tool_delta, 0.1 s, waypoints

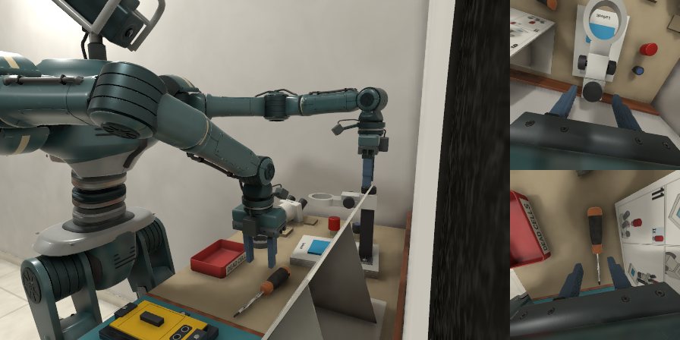R 7 325 645, 3 100 7, 88 1 -48, 45. L 301 180 803, 0 100 0, 42 0 91, 63. Base. Camera 418, 0 18 98, 100 2 0

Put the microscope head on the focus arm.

R500500499500501500500 L535528470501501483547 B500500500
